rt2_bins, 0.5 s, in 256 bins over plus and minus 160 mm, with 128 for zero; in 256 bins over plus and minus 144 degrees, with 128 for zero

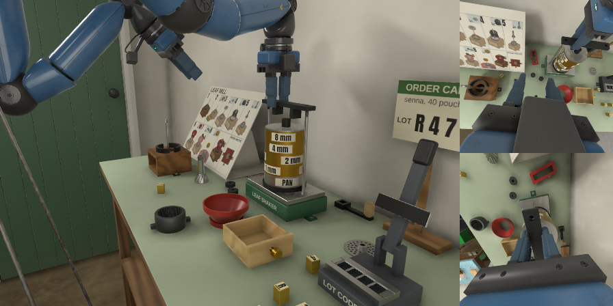R 641 40 262, 0 0 -100, 100 -1 0, 25. L 470 181 336, 67 -5 -74, -9 -100 -1, 44. Base. Camera 147 -641 361, 45 85 -27, 88 -47 -2

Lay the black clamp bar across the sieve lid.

0 128 128 120 128 128 128 254 128 128 128 128 128 128 137 128 128 128
